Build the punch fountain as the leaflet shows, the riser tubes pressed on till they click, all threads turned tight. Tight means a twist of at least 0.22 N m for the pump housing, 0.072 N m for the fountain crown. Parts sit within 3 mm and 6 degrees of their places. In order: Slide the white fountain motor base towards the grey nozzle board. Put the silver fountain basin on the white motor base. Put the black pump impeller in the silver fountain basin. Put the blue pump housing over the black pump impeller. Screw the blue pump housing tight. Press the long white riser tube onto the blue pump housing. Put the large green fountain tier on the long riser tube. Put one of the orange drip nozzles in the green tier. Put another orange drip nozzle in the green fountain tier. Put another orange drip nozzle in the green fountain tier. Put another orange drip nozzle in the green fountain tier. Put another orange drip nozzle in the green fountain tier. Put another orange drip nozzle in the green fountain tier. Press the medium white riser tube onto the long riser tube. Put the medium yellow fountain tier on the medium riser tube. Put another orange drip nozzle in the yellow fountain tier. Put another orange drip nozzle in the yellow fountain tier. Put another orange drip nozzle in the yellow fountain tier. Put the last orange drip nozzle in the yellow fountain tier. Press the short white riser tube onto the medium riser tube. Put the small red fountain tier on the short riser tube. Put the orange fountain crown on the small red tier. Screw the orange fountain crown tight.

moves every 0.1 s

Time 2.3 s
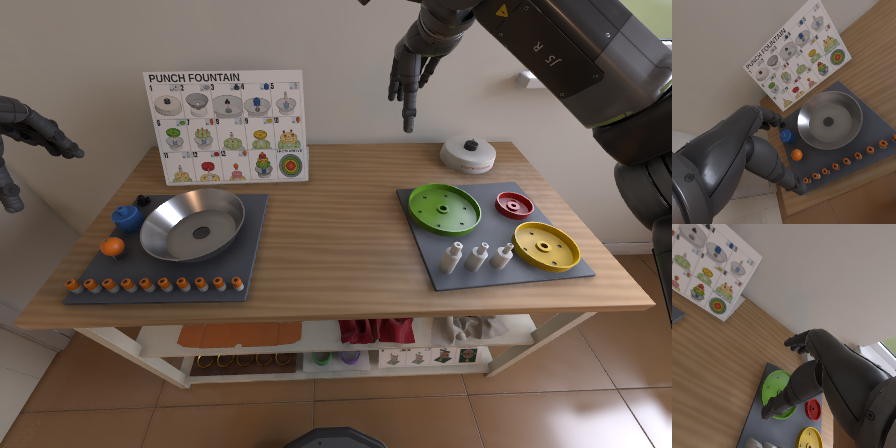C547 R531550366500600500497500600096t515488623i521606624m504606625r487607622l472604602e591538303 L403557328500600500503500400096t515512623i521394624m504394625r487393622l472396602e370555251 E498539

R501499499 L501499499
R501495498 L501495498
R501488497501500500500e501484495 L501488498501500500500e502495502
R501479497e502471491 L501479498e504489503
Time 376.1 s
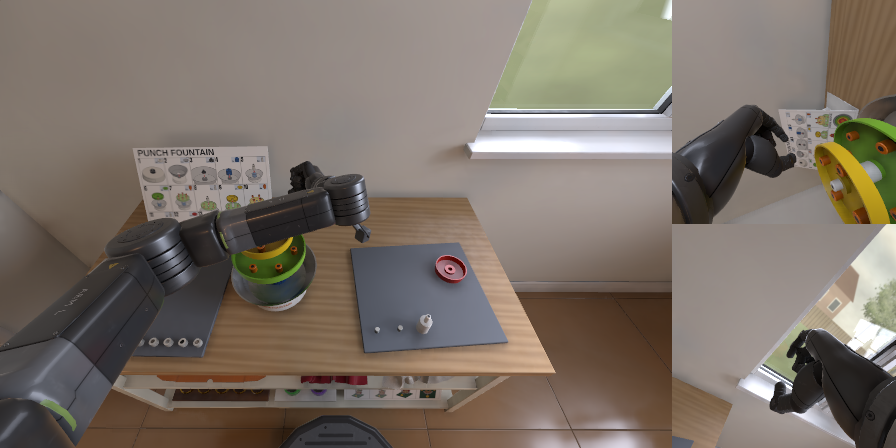C546 R602494358499587550500450587026t516519606i516576607m506544574r490541566l479539560e617538292 L476602373417552522474500403012t515472625i515433626m506457575r490460566l479461560e436580312 E500546

Lt499527502i502474502m499485537
Lt500532500i505470500m499454547
Lt501529496i505476496m500440534
Li507485496m501459515
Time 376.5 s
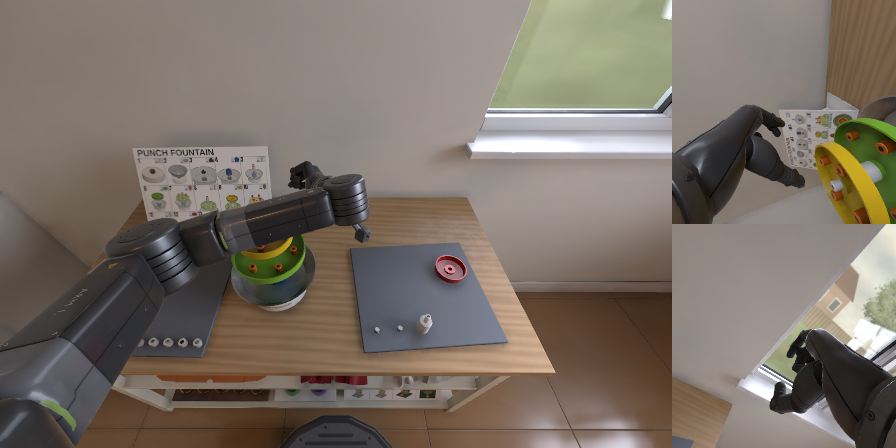C546 R602494358500587550500450587026t516519606i516576607m506544574r490541566l479539560e617537292 L476602372418552522474500403087t515507624i520402626m505408625r490460566l479461560e436580312 E500546

Lm501477501
Lm501490500
hold
hold
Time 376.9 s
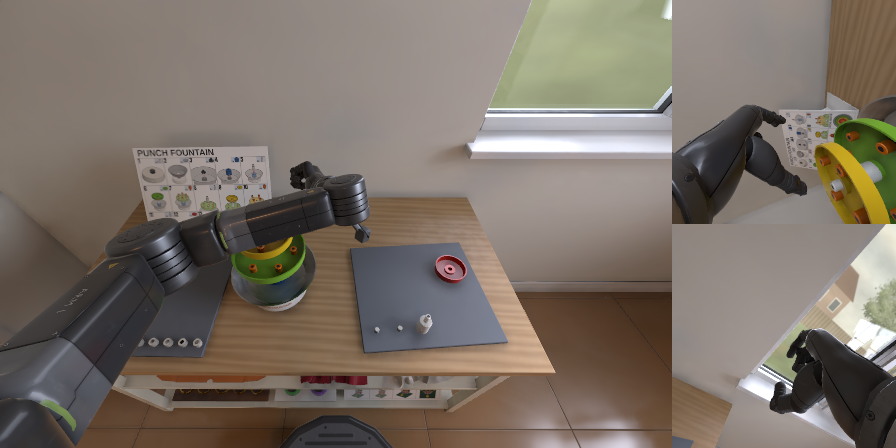C546 R602494358499587550500450587026t516519606i516576607m506544574r490541566l479539560e617537292 L476602372417552522474500403096t515512623i524399626m506394626r490460566l479461560e436580312 E500546

L510505492499501496500t500494502i500499500m500501500
L522511485497502492500t500487502i500504500m500507500
L533518479495503489500t500484501i500509499m500512499
L539521476495503487500i500509500m500511500
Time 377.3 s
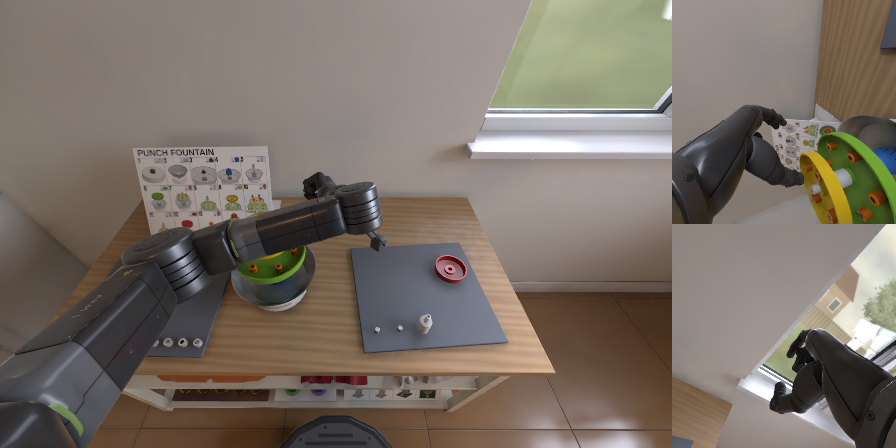C546 R602494358499587550500450587026t516519606i516576607m506544574r490541566l479539560e617537292 L487608366425563521471499404078t516498625i524406626m506403625r490460566l479461560e440584311 E500546

L542524473494504485500t499491500i500509500m500511500
L542524473494504485500t499489500i500512500m500512500
L542524474494504485500t500486500m500512500e520517491
L542524474494504485500t500489500i500509500m500512500
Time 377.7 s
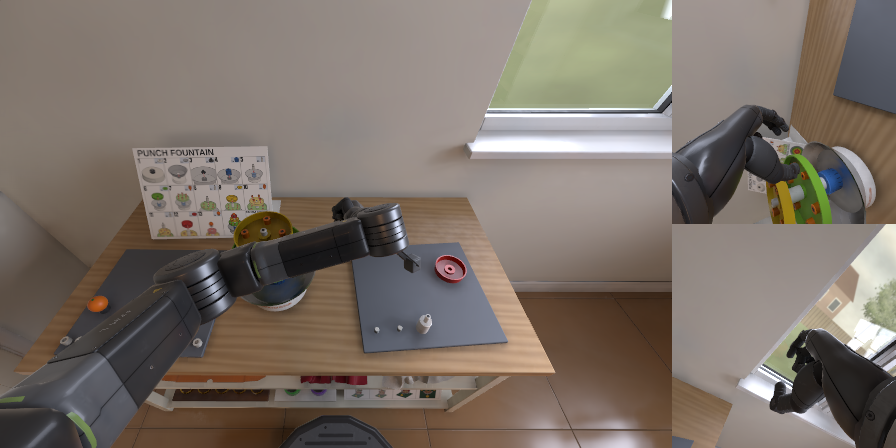C546 R602494358499587550500450587026t516519606i516576607m506544574r490541566l479539560e616537292 L506619356441579519465497406052t515485625i524419626m506417625r490460566l479461560e448592307 E500546

L541524474494503485500t500498500m500511500
L542524473494503485500t500498500i500505500m500505500e516509493
L542524473494504485500t500501500i500501500m500501500e512497500
L541524475494504485500t500495499i500503499m500501499r500500499l500500499e510492504
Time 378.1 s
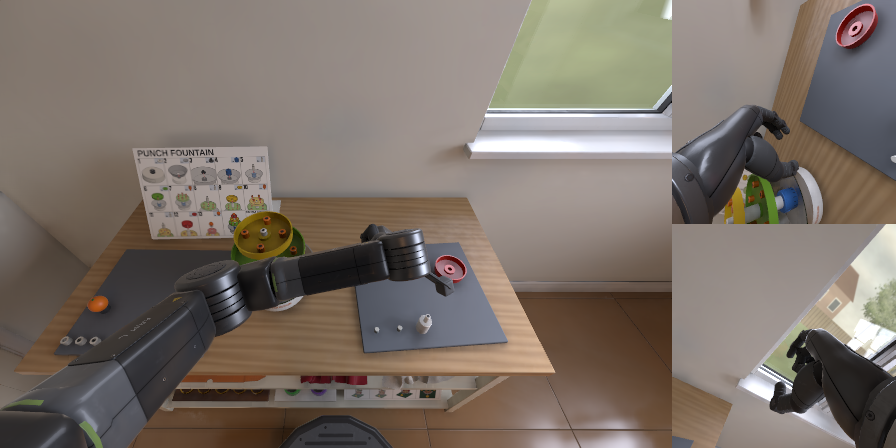C546 R602494358499587550500450587026t516519606i516576607m506544574r490541566l479539560e616538292 L524630345460591514460497408044t515482625i524423626m506424625r490460566l479461560e455596305 E500546

L541525475493504484500t500499500i500503500m500502500r500499500l500501500e511492504
L541524474494504484500t500498500m500502500r500500499l500500499e512493503
L542524473494504484500t501494499i500504499m500504499r500500498l500500498e514502496
L540524475494503485500t500499500i500501500m500501500r500500501l500499500e516513488
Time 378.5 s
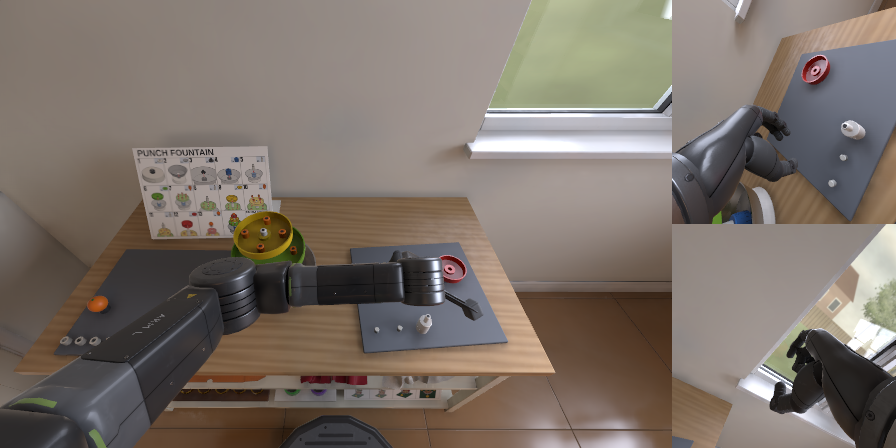C546 R602494358500587550500450587026t516519606i516576607m506544574r490541566l479539560e616537292 L543641334482598507455498411035t515477624i523428625m506428625r490460565l478461558e460594305 E500546

L539524476494503486500t500501500m500499500r500500501l500500501e516518484
L535522478495504487500m500498501e514517485
L525516483496503490500i500499500
L516509489498502493500
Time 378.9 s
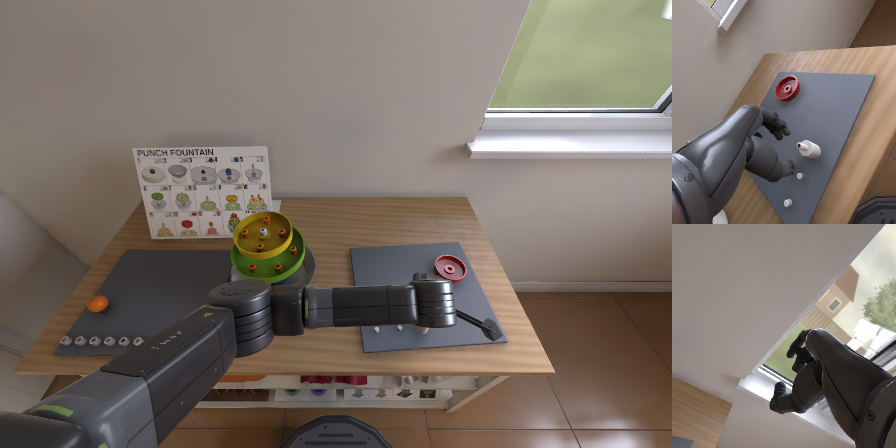C546 R602494358499587550500450587026t516519606i516576607m506544574r490541566l479539560e616537292 L557650326498600500451499413039t515480624i524426626m506426625r490460566l478461559e465600300 E500546

L507504495
L502501498500500498500
hold
hold
hold
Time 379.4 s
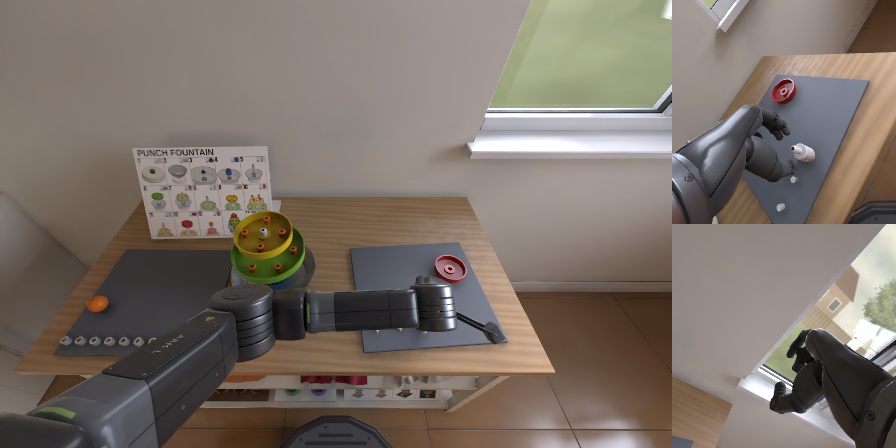C546 R602494358499587550500450587026t516519606i516576607m506544574r490541566l479539560e616537292 L559650325500600500450500413039t515480624i524426625m506426625r490460566l478461559e466602298 E500546

L500506499
L500515499
L500520499
L499521500500500500500
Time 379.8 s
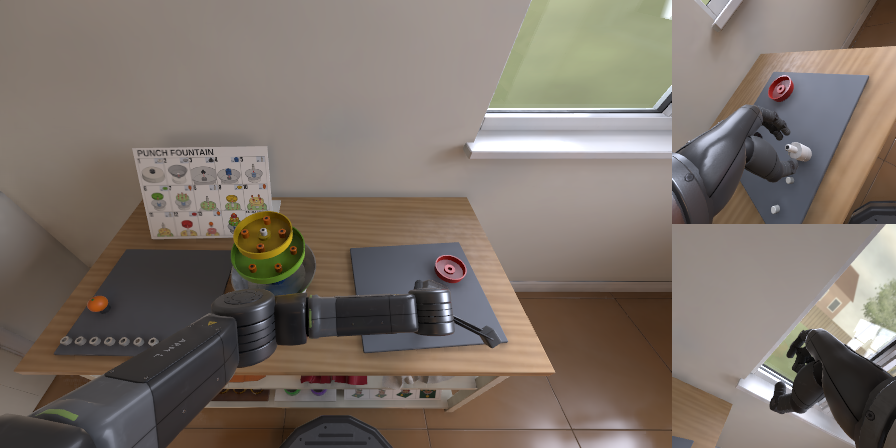C546 R602494358499587550500450587026t516519606i516576607m506544574r490541566l479539560e616537292 L559656325500600500450500413039t515480624i524426625m506426625r490460566l478461559e467604296 E500546

L499520499
L499517499t500497500i500503500m500503500
L499512499t500495500i500505500m500505500
L499508499t500495500i500505500m500505500
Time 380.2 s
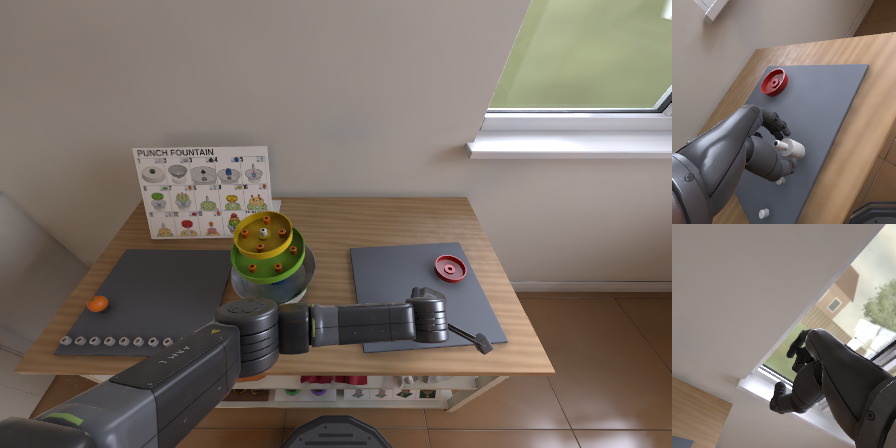C546 R602494358500587550500450587026t516519606i516576607m506544574r490541566l479539560e616537292 L559664325500600500450500413034t515478624i524429625m506428625r490460566l478461559e467606294 E500546

L499504499t500496500i500505500m500505500
Lt500496500i500505500m500505500
Lt500496500i500505500m500502500
Lt500501500i500503500m500500499
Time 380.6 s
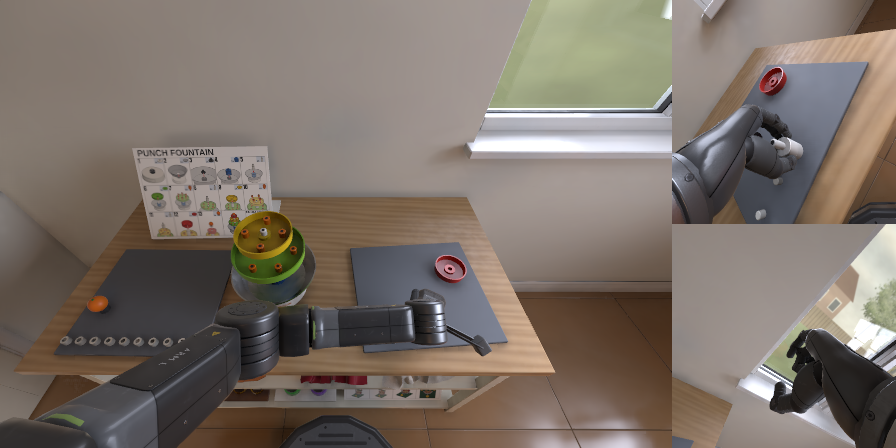C546 R602494358499587550500450587026t516519606i516576607m506544574r490541566l479539560e616537292 L559665325500600500450500413026t515474625i524434626m506432626r490460566l478461559e467607294 E500546

Lt501489497i499505498m500506497r500500499l501500499
L499500499t502477493i498510497m500512496r500500497l501500497
L499498499t502476492
L499489499i499511497r500500497l501500497e501494505
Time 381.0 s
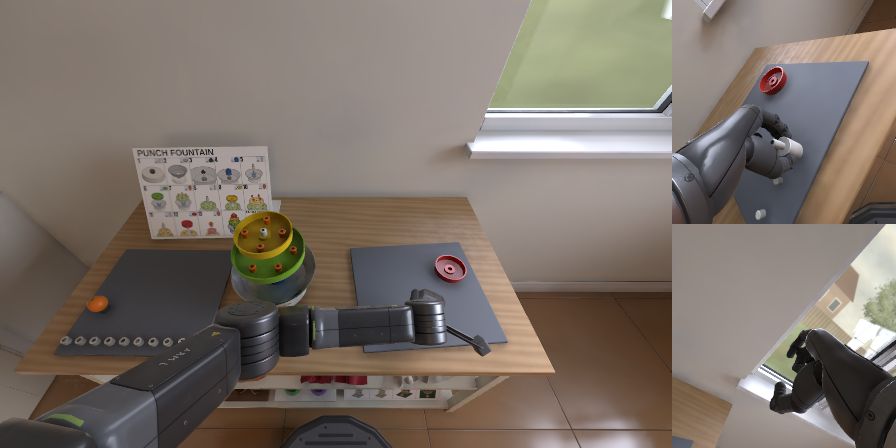C546 R602494358499587550500450587026t516519606i516576607m506544574r490541566l479539560e616537292 L559665325500600500450500413023t515472624i523435625m506434625r490460564l479461557e468607294 E500546

L498479500t502478493m499511496r500500497l501499497
L492471502t502479493m499512495
L482467505500499500500r500500497l500500498
L470466509500497500500t502477492i498512496m500512495r500500497l500500498
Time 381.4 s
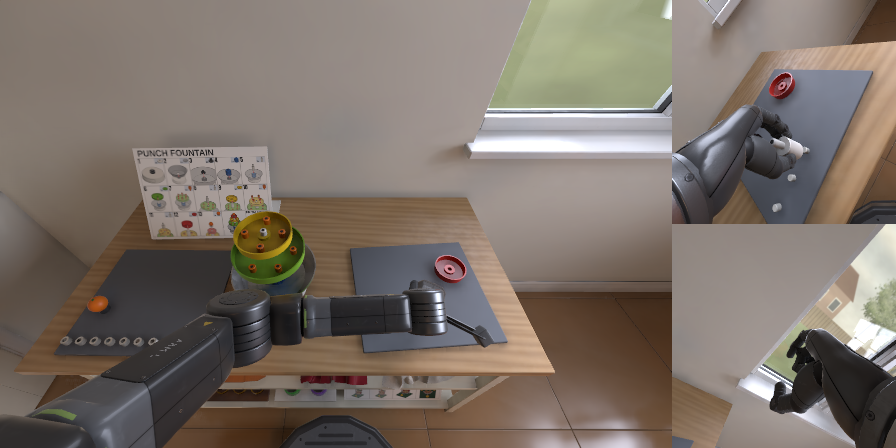C546 R602495358499587550500450587026t516519606i516576607m506544574r490541566l479539560e616537292 L555654326500600500451500413023t516472624i524435625m506434625r490460560l479460554e463604298 E500546

L461468512500497500500t502474491i498513496m500514495l500500498e466486518
L456469514500497500500t502471489i498515495m500515494r500499498l500499498e462482519
L455470515500497501500t503470488m499516493e462483515
L455470514499496501500i497515495r500499499l500499499e463486509
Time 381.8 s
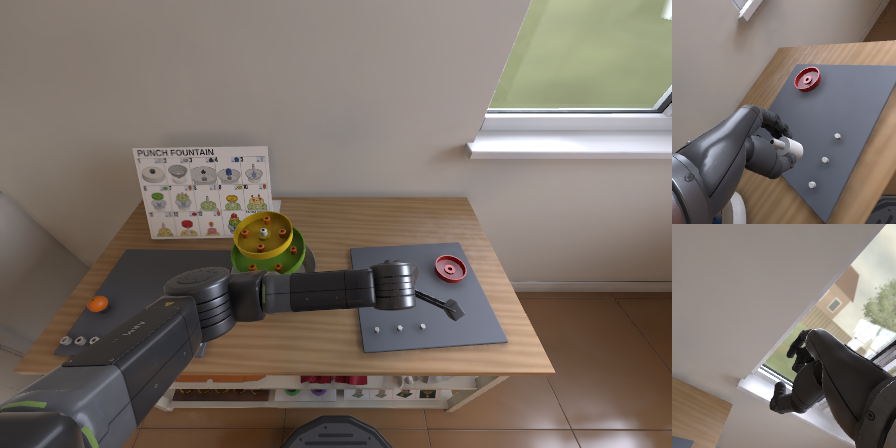C546 R602494358499587550500450587026t516519606i516576607m506544574r490541566l479539560e616537292 L539642332500600501455501411022t515472624i525435625m506434625r490459558l479460552e447598304 E500546

L456470514499496500500r499499499l500499499e463486507
L456469514500497500500
L455470514500497500500
L455469514500497500500r500499499
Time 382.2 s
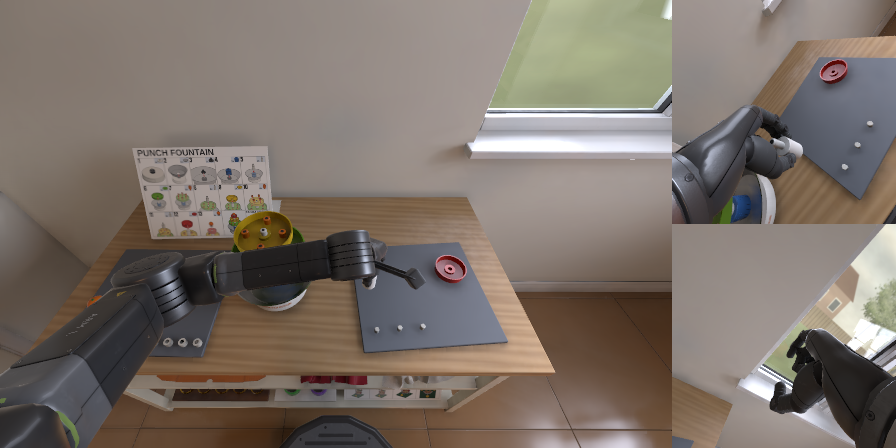C546 R602494358499587550500450587026t516519606i516576607m506544574r490541566l479539560e616537292 L520629338500600501460501408022t516471624i523435625m505434625r490458557l478459551e431592306 E500546

L455470513499497501500
L456470513499497501500e466480499
L456470514500496500500t502473490i498514495m500514494r500499499e466479497
L456470514500496500500t501475491m501513495
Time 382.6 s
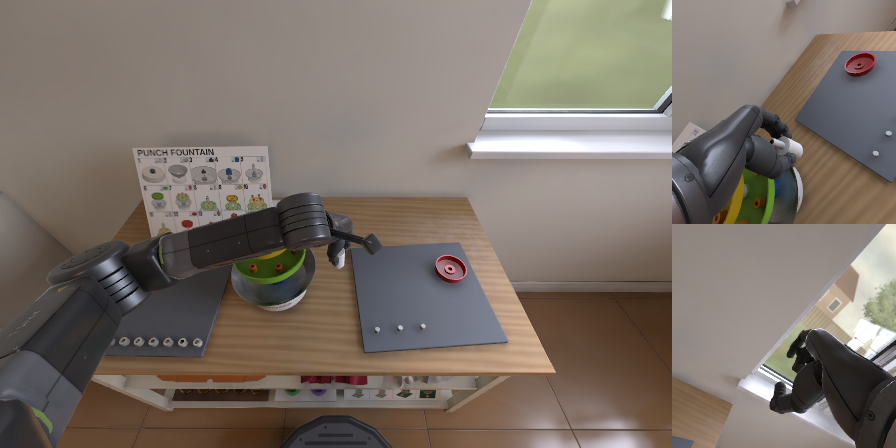C546 R602494358499587550500450587026t516519606i516576607m506544574r490541566l479539560e617537292 L502617344500600500464500407022t516472624i523435625m505434625r490458556l478459551e416584305 E500546

L455470514500497500500t501480493i499511496m501511496
L454472515500497500500
L453476515500496500500t501479493
L451480515500496500500i498510497
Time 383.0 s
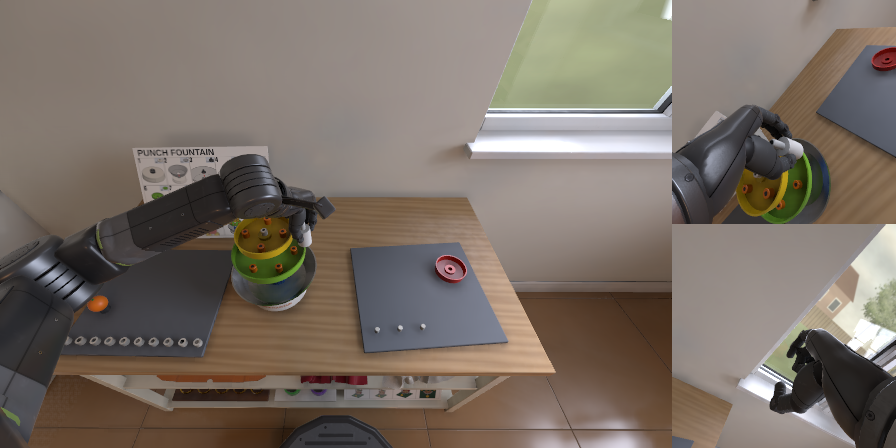C546 R603494358499587550500450587026t516519606i516576607m506544574r490541566l479539560e617537292 L483606351500600500469500405023t515472624i524435625m507434625r490457556l478459551e403577300 E500546

L450485515500496500500
L453491514500497501500
L460496512500497501500e478490484
L474503508t502477493i498511497m499512496e485495488
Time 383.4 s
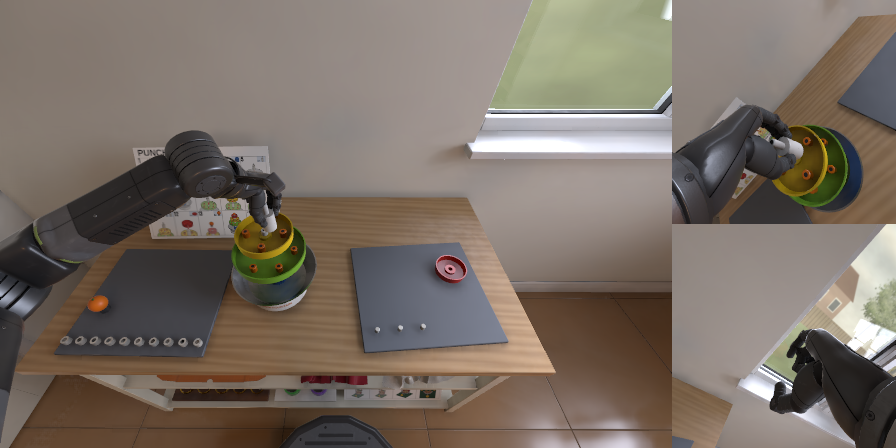C546 R603494358499587550500450587026t516519606i516576607m506544574r490541566l479539560e617538292 L464602357500600500474500404023t515472624i524435625m507434625r490457556l478459551e392573293 E500546

L486508504500499500500
L495507501
L498503500i498512496
L500500499
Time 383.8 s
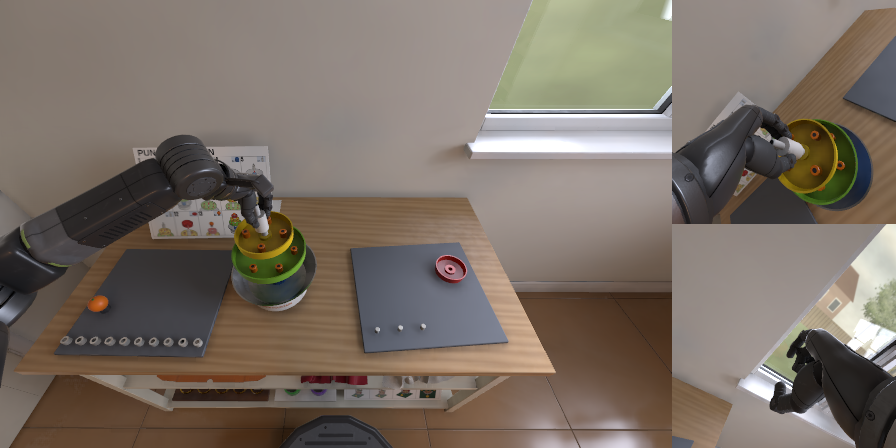C546 R603494358500587550500450587026t516519606i516576607m506544574r490541566l479539560e617538292 L461604358500600500474500403023t515472624i524435625m506434625r490457556l478459551e390573291 E500546

Lt501479493i499511497m500511496
hold
hold
hold
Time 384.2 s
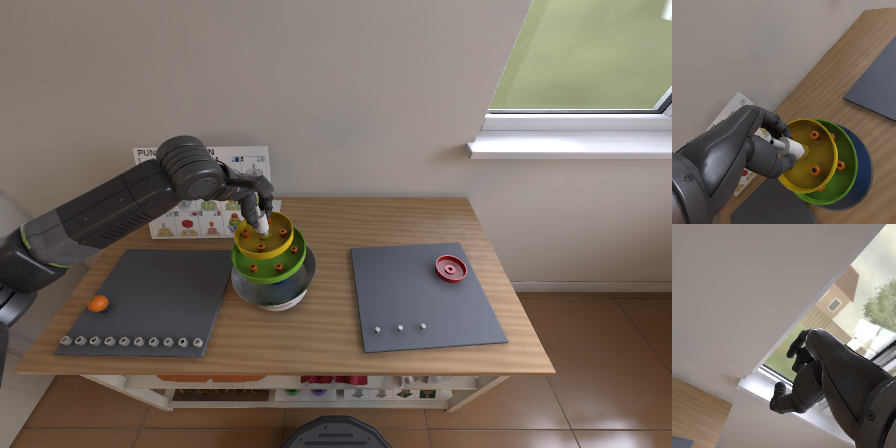C546 R603494358500587550500450587026t516519606i516576607m506544574r490541566l479539560e617537292 L461605358499600500474500403023t515472624i524435625m506434625r490457556l478459551e390573291 E500546

hold
L501499499
hold
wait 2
L499500499501500500500
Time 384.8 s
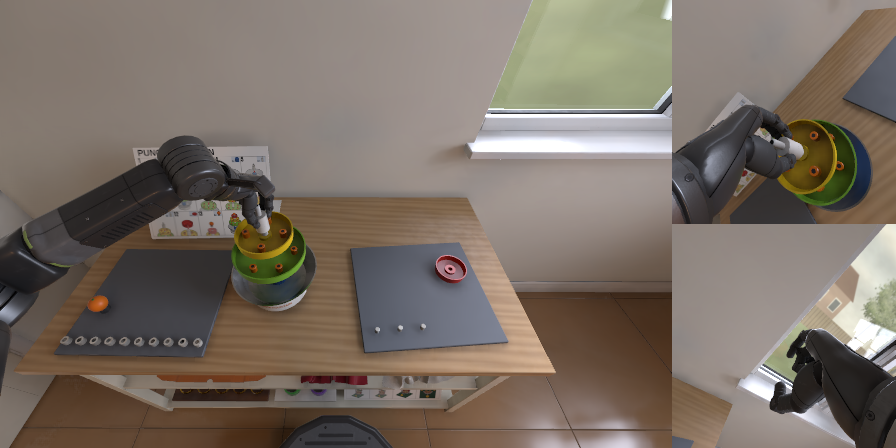C546 R603494358500587550500450587026t516519606i516576607m506544574r490541566l479539560e617537292 L461605358499600500474500403023t515472624i524435625m506434625r490457556l478459551e390574291 E500546

L499501500502500501500
L499503500502500501500
L500504499
L500505499
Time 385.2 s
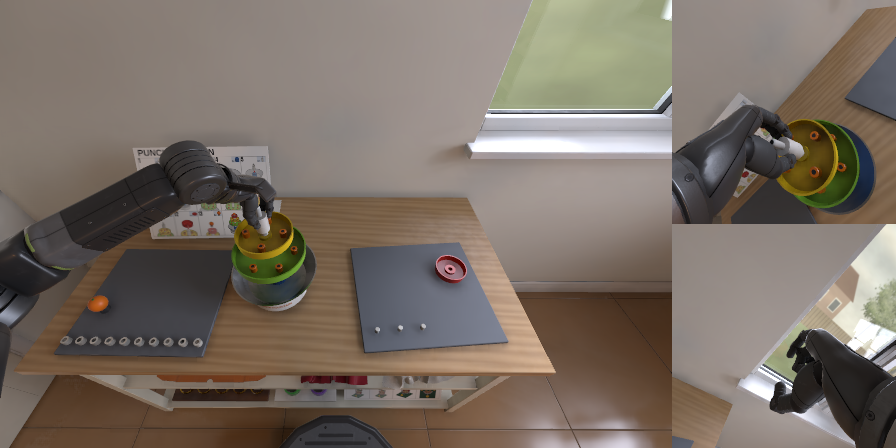C546 R603494358500587550500450587026t516519606i516576607m506544574r490541566l479539560e617537292 L461606359499600502474502403023t515472624i524435625m506434625r490457556l478459551e390574291 E500546

L499505499
L499505499
L499505499t502478493
L499505499
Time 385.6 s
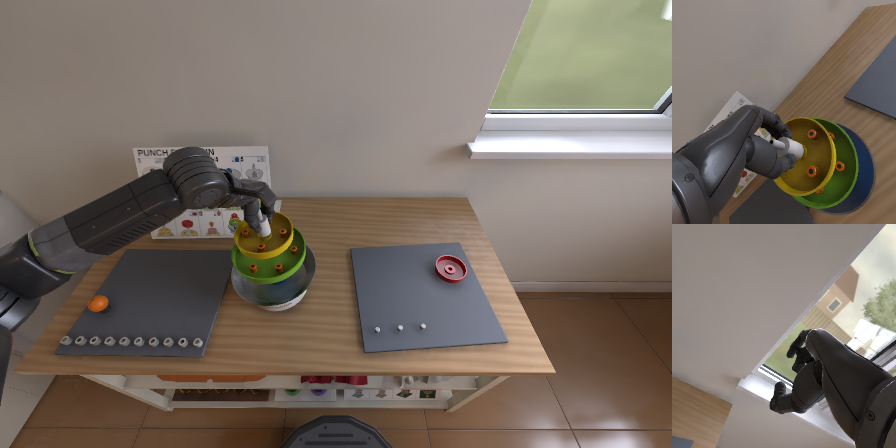C546 R603494358500587550500450587026t516519606i516576607m506544574r490541566l479539560e617537292 L461608359499600502474502403023t515472624i524435625m506434625r490457556l478459551e390575291 E500546

L499505499
L499504499i497511496
L499506499t502477492i497512496m500512495
L499508499t503474491i497513496m500513495
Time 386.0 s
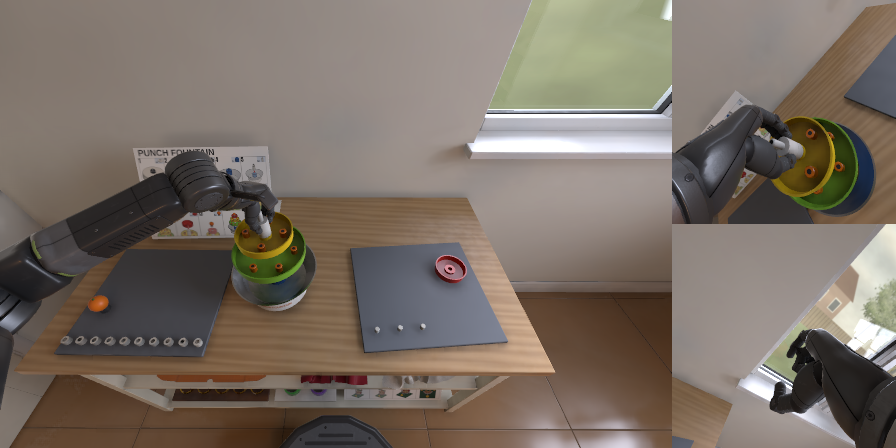C546 R603494358499587550500450587026t516519606i516576607m506544574r490541566l479539560e617538293 L461610359499600503474502403023t515472624i523435625m506434625r490457556l478459551e390576291 E500546

L499510499t503471489i498515495m500514494
L498512499t503469488m499515494
L498514499
L499500501500500500500
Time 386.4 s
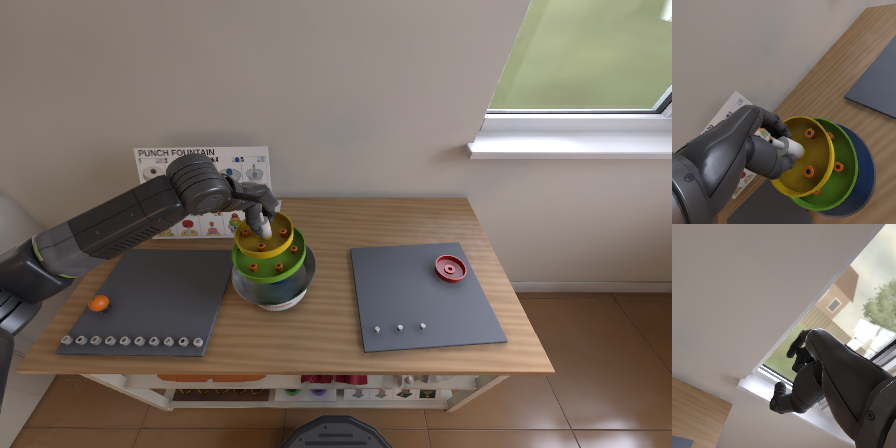C546 R603494358499587550500450587026t516519606i516576607m506544574r490541566l479539560e617538293 L461610360499600504474503403022t515472624i524436625m506434625r490457556l478459551e390577291 E500546

L499500500
L499501501
hold
hold
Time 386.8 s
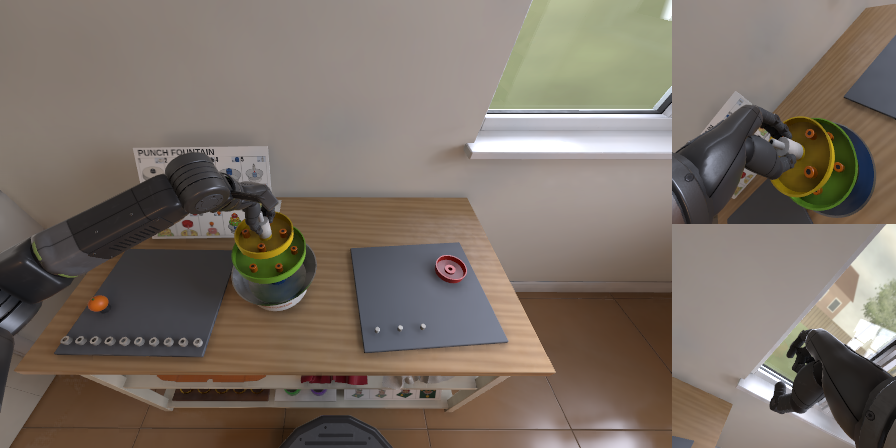C546 R603494358500587550500450587026t516519606i516576607m506544574r490541566l479539560e617538292 L461610359499600503474503403022t515472624i524436625m506434625r490457556l478459551e390576290 E500546

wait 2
L498500500
L498498500
L499497500
L499496500500499500500
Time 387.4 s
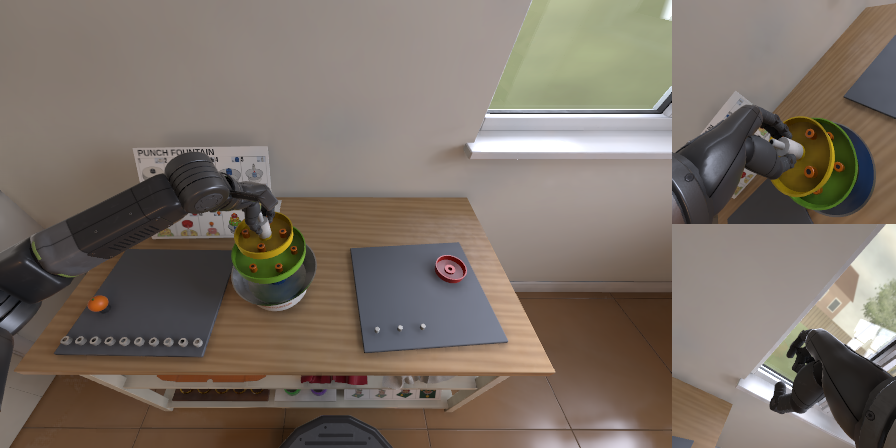C546 R603494358499587550500450587026t516519606i516576607m506544574r490541566l479539560e617538292 L461610359499600503474502403022t515472624i524436625m506434625r490457556l478459551e390576290 E500546

L499494500
L499493500
L499499499
hold
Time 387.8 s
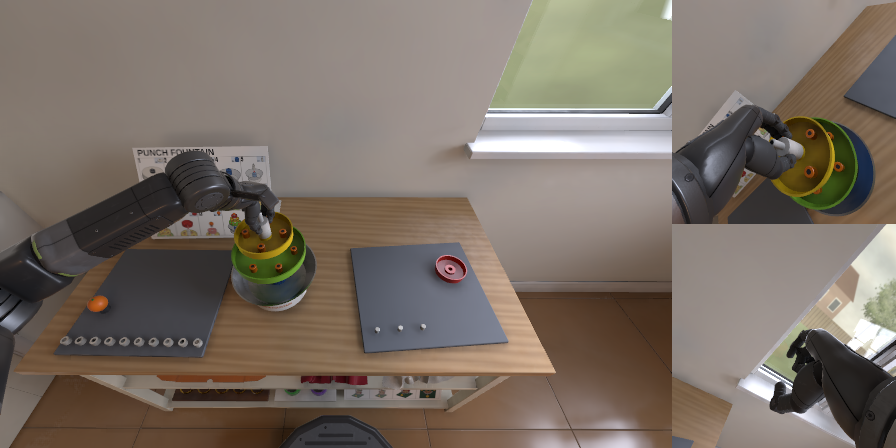C546 R603494358500587550500450587026t516519606i516576607m506544574r490541566l479539560e617537292 L461610359499600503475502403022t515472624i524436625m506434625r490457556l478459551e390576290 E500546

L499499499500500500500
hold
hold
hold
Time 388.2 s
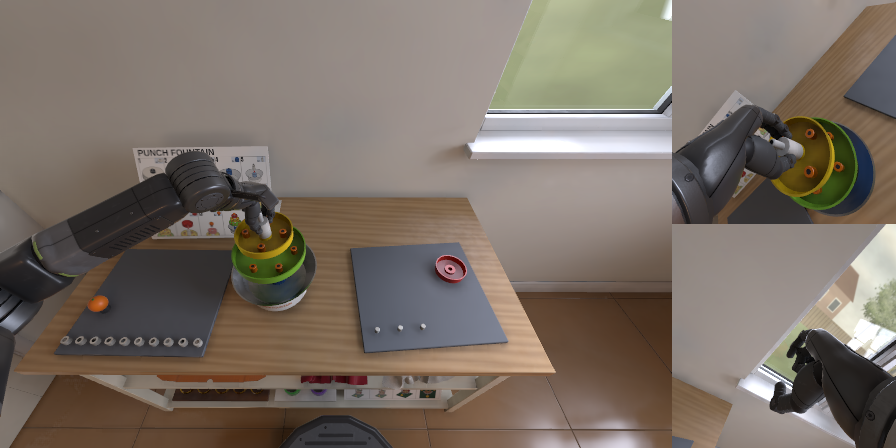C546 R603494358500587550500450587026t516519606i516576607m506544574r490541566l479539560e617538292 L461610359499600502475502403022t515472624i524436625m506434625r490457556l478459551e391576290 E500546

Rt500499501i500501502 Lt503473490i498512496m500513494
Rt501496508i500506510m499501509
Rt503487515i501517516m499507529
Rt499477516i503525514m499534546
Rt497475509i505519507m501554539
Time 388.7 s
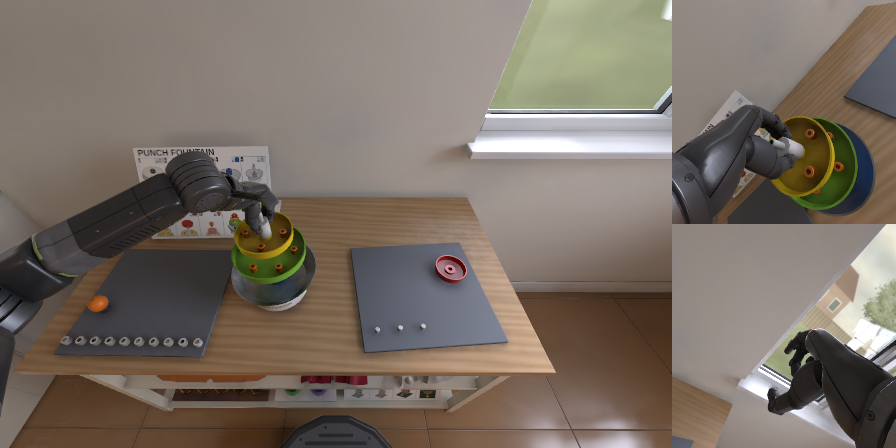C546 R603494358500587550500450587052t518506621i517595624m505551605r490541566l479539560e617538292 L461610359499600502475502403023t515472624i524436625m506434625r490457556l478459551e391576290 E500546

Rt498482502i505510501m501549521
Rt499492499i504504500m501530504
Rt500497499m500515500
hold
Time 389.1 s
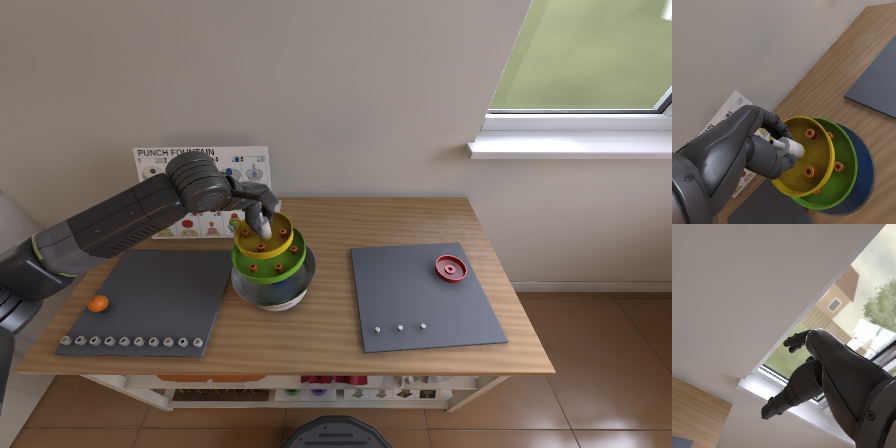C546 R603494358499587550500450587096t515488623i523605624m506603626r490541566l479539560e617537292 L461610359499600502475502403023t515472624i524436625m506434625r490457556l478459551e391576290 E500546

Ri501501500 Lt502477492i499511497m500511496
Lt501488497i499505499m500506498
Lt500499500i499500500m500501500
Lt500501500i499499500m500499500
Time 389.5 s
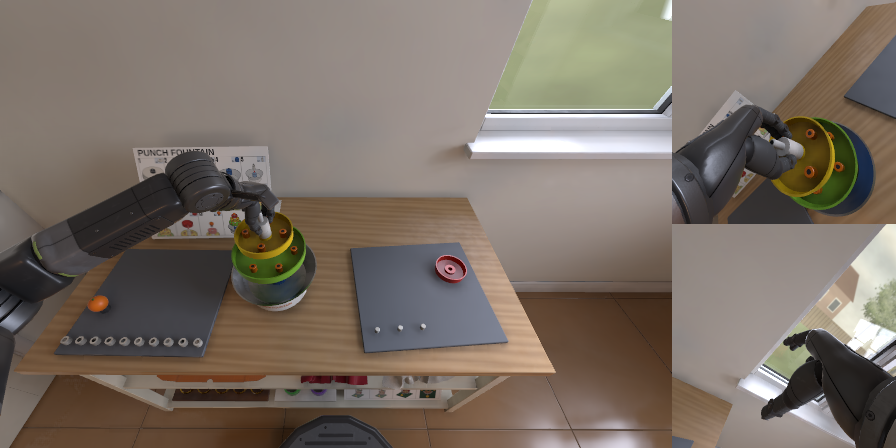C546 R603494358499587550500450587096t515488623i524606624m506606626r490541566l479539560e617538292 L461610359499600502475502403026t515474624i523434625m506433626r490457556l478459551e391576290 E500546

L499499499t500501500i500498500m500498500
Lt500501500i500498500m500498500
L499499499t500502500i500497500m500497500
Lt500506500i500494500m500495500r500501504l500500502
Ll500501503
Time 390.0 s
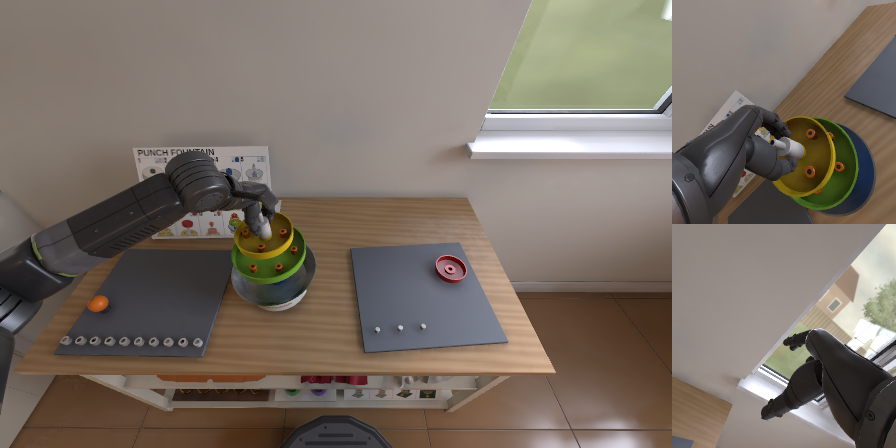C546 R603494358500587550500450587096t515488623i524606624m506606626r490541566l479539560e617538292 L461610359499600502475502403035t515478624i523429625m506428626r490458558l478459552e391576290 E500546

Lt500503500r500502507l501502506
Ll500501504
L499494499r500500504
L499485499r500500502l500500502
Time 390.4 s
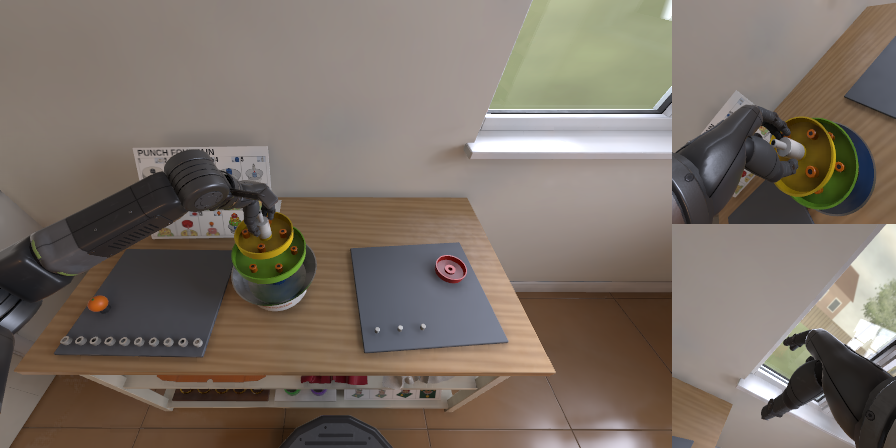C546 R603494358500587550500450587096t515488623i524606624m506606626r490541566l479539560e617538292 L461608359499600502475502403038t515480624i524427625m506427626r490459564l478460557e391576290 E500546

L498474499r500500502
L497465498
R499506499499499500500 L489469497500498500500r500500502l500500501
R498520500498498499500 L475483494500495500500
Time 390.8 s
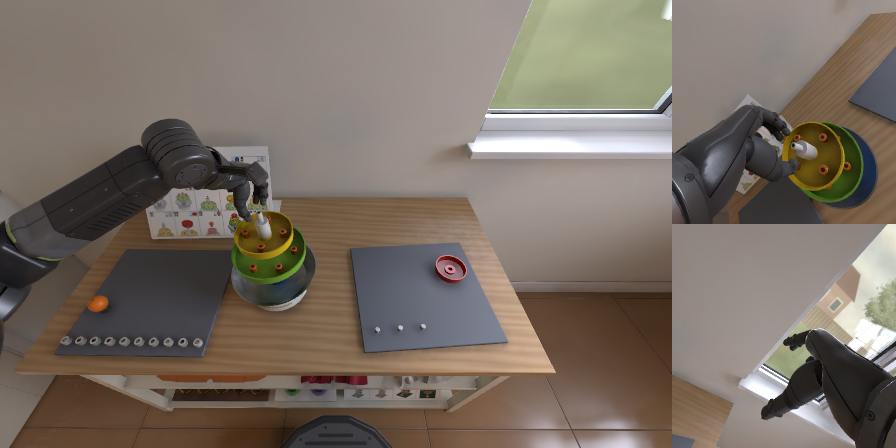C546 R602496358499587549499451587096t515488623i524606624m506606626r490541566l479539560e617538292 L458597358499600503477502403038t515480624i524427625m506427626r490459566l478460558e390571291 E500546

R496535502497496499500 L465502492499492500500l501500501
R495547502496494499500 L459519491499491499500
R495554503495494498500 L460531492499492499500
R495556503495494498500 L462537492499492499500r500501500
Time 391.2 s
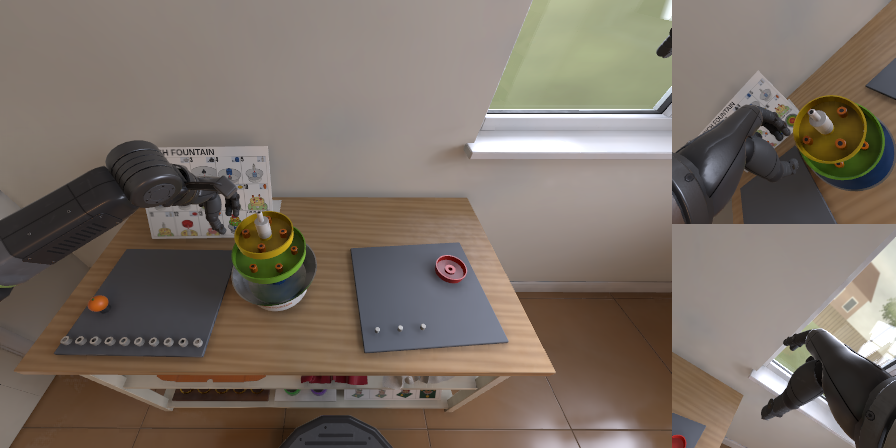C546 R601517359498590544491456589096t515488623i524606624m506606626r490541566l479539560e622551288 L442606355499600501488501401038t515480624i524427625m506427626r490459566l479460559e381572281 E500546

R495556504495493498500 L466541493499493500500
R496556503495493499500 L471544494500494500500e488504476
R496556503495494499500 L476544495500495500500
R496556503495494498500 L480542495500496500500
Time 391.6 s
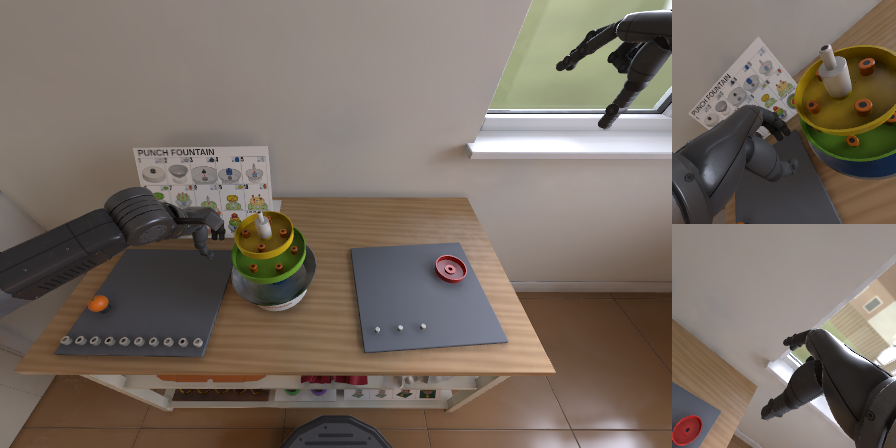C546 R599541361496593537482463591096t515488623i524606624m506606626r490541566l479539560e626566281 L430624353500600500497500400038t515480624i524427625m506427626r490460566l479460559e376574270 E500546

R496555504495493498500 L485534496500497500500
R495556504494493498500 L489525497500498500500
R495556504495494498500 L494513498500498500500
R496556504495494498500 L498505499
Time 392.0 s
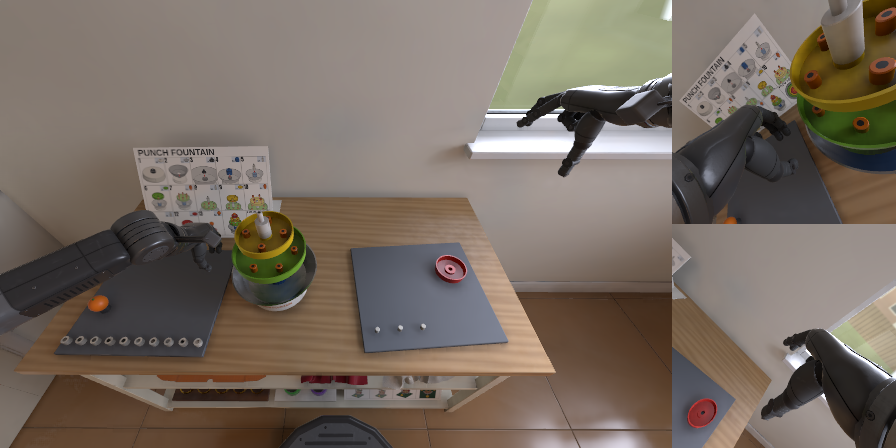C546 R597565363496595530472470591096t515488623i524606624m506606626r490541566l479539560e628576273 L426633352500600500500500400038t515480624i524427625m506427626r490460566l479460559e375577267 E500546

R496557503495494499500 L500500499
R496556504495494499500
R495555504495494498500
R495556504495493498500
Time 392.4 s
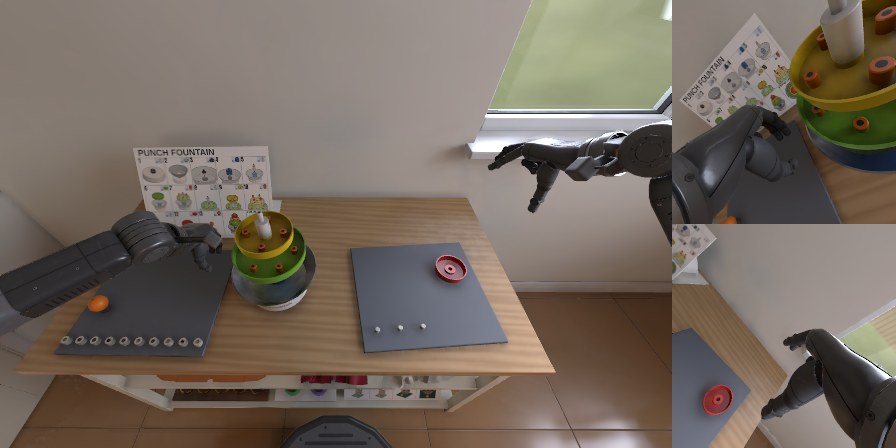C546 R595590364496597522463478590096t515488623i524606624m506606626r490541566l479539560e627585268 L426633352500600500500500400038t515480624i524427625m506427626r490460566l479460559e375577267 E500546

R495556504495493498500
R495556504495494498500
R495556504495494498500
R496556504495494498500
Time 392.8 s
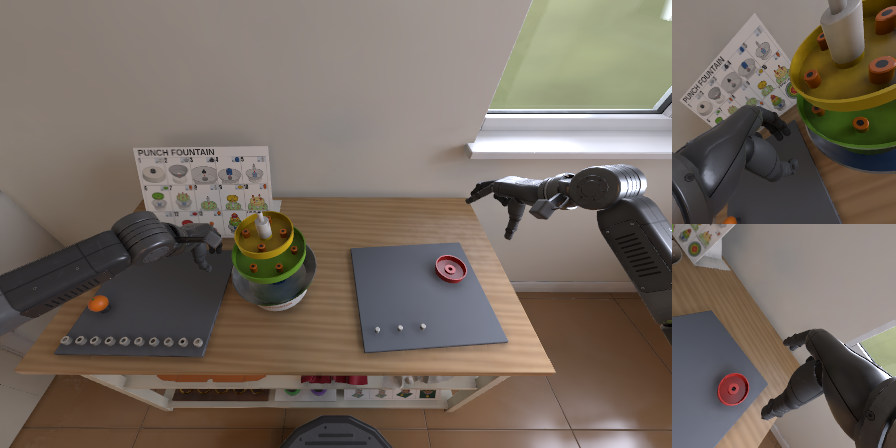C546 R593614366497599514454486588096t515488623i524606624m506606626r490541566l479539560e624592267 L426633352500600500500500400038t515480624i524427625m506427626r490460566l479460559e375577267 E500546

R495555503496494498500
R495555503496494498500
R495556503495494498500
R495555504495494498500
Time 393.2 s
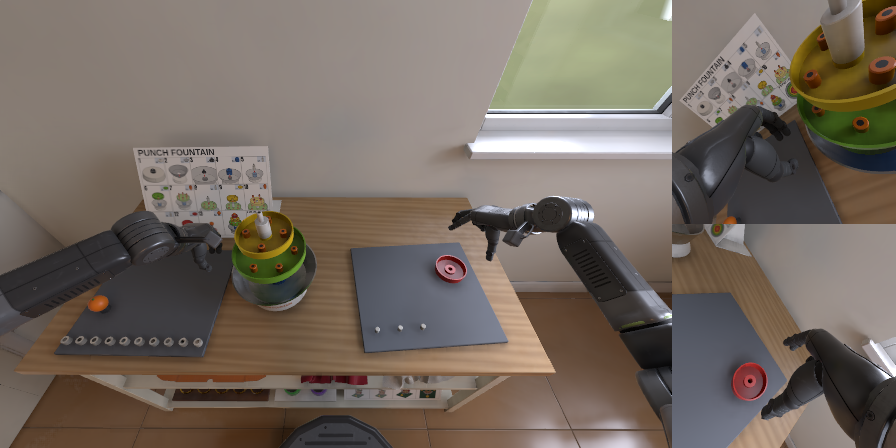C546 R591638367498600506446494584096t515488623i524606624m506606626r490541566l479539560e618599269 L426633352500600500500500400038t515480624i524427625m506427626r490460566l479460559e375577267 E500546

R496554504496494498500
R496550504496494499500
R496542503497495499500
R497528502498497499500
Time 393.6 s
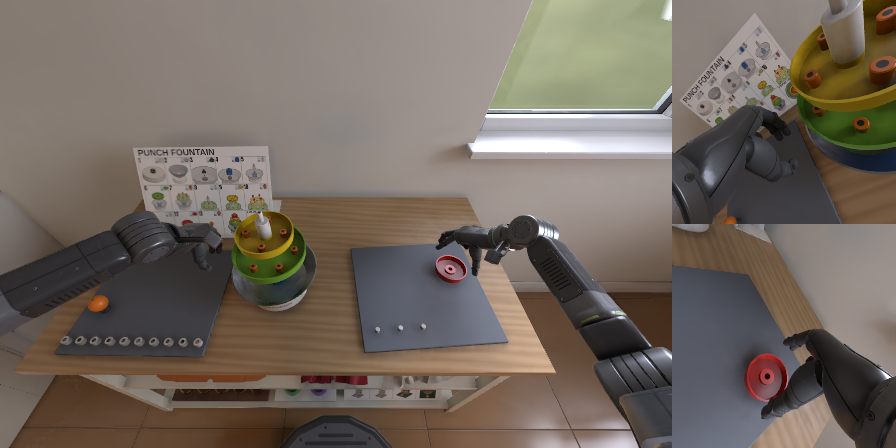C546 R590658369499600501439499580096t515488623i524606624m506606626r490541566l479539560e610604274 L426634352500600500500500400038t515480624i524427625m506427626r490460566l479460559e375577267 E500546

R499515500
R500506500500499499500 L500499499
hold
hold
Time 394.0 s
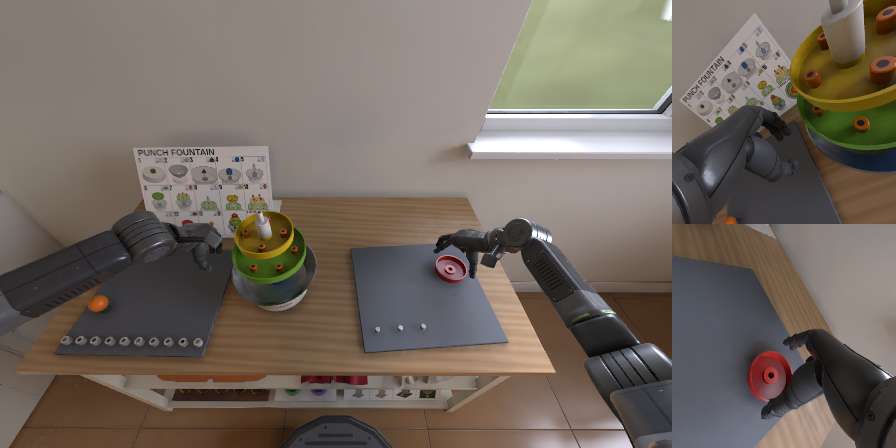C546 R590661369500600500438500579096t515488623i524606624m506606626r490541566l479539560e608605275 L426634352500600500500500400038t515480624i524427625m506427626r490460566l479460559e376577267 E500546

hold
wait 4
R500507501
R500514502500501501500
R500517501
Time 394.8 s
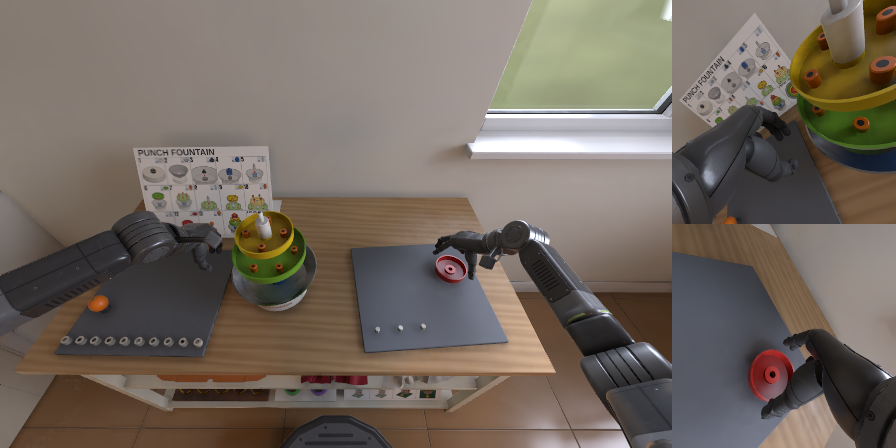C546 R590664370500600500439500579096t515488623i524606624m506606626r490541566l479539560e607605276 L426634352500600500500500400038t515480624i524427625m506427626r490460566l479460559e376577267 E500546

R500514500500500500500t500508502i500497501m500497500
R500511499t500513502i500492501m500492500
R499507499t500515501i500489501m500488500
R500504499t500503500i500488500m500489500
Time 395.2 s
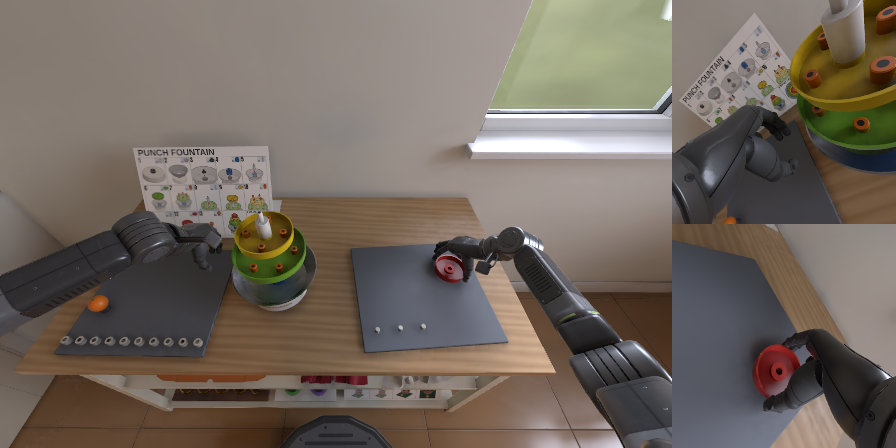C546 R590669370500600500439500579086t515498625i524598625m506599626r490541566l479539560e604607277 L426634352500600500500500400038t515480624i524427625m506427626r490460566l479460559e376577267 E500546

R500502500t500501500i500500501m500501500
Rt501509502i500499501m500499500r500500499l500500499
Rt501519502i499496501m500498500r500500497l500500497
Rt500519502i499492501m500493500
